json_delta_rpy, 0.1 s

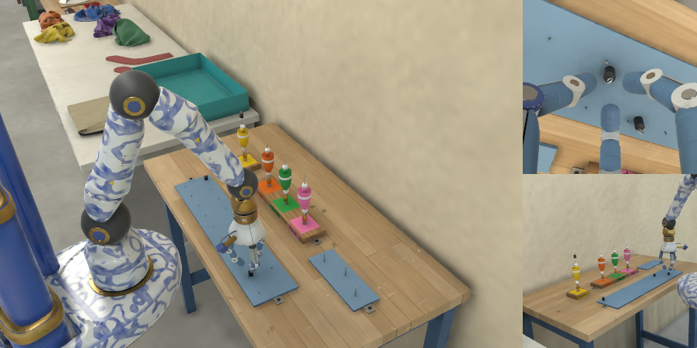R 321 -191 57, 0 0 -100, 42 91 0, 26, tips 0 -21 146, 19 10 146, -18 11 147. Base. Camera -287 -910 979, 56 60 -57, 71 -71 -5

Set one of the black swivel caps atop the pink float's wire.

{"arm": {"position": {"x": 0.5, "y": -0.5, "z": -8.7}, "grip": 0.18}}
